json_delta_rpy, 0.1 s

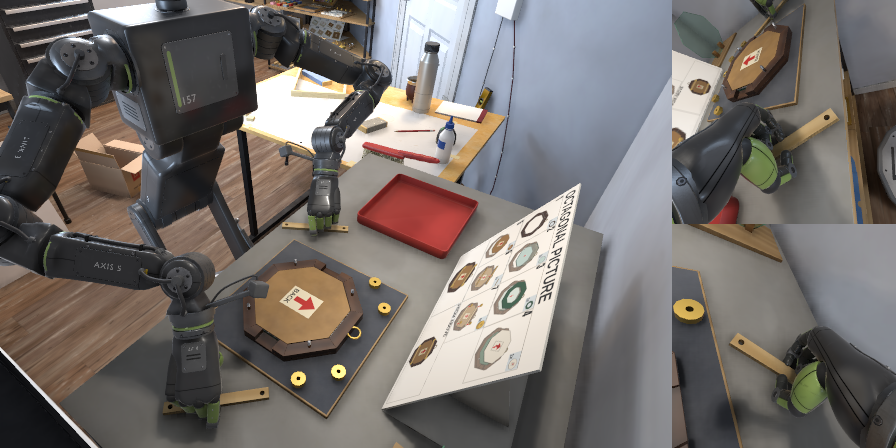R 548 -346 -4, 0 0 -100, 79 -61 0, 6, tips 18 32 107, 18 60 108, 6 45 65, -10 42 57, -21 41 52. L 364 79 -4, 0 0 -100, -61 79 0, 6, tips 18 -32 107, 18 -61 108, 6 -44 65, -10 -42 58, -22 -42 52. Base. Camera 876 -457 632, -50 59 -64, 75 67 4

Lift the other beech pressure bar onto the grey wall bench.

{"right": {"grip": 0.00}, "left": {"grip": 0.00, "thumb": {"thumb_x": -1.0, "thumb_y": -0.6, "thumb_z": 0.6}, "index": {"index_x": 0.4, "index_y": 0.9, "index_z": -1.3}}}
